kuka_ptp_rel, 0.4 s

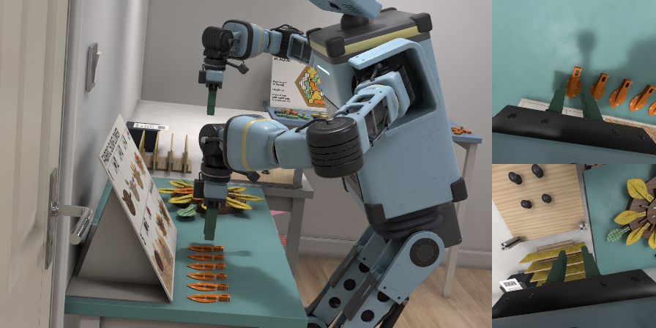R joints 122 73 -98 121 -86 91 -132, 404 -355 202, 0 0 -100, 1 100 0, 28. L joints 82 63 -79 117 71 -81 55, 411 305 42, 1 -1 -100, -2 100 -1, 28. Torso joints 449. Base. Camera 513 1969 587, -10 -97 -22, -99 7 11

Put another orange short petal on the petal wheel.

L: PTP_REL {A1 -1.45, A2 -0.59, A3 -0.68, A4 -1.25, A5 -1.51, A6 1.64, A7 -1.29}
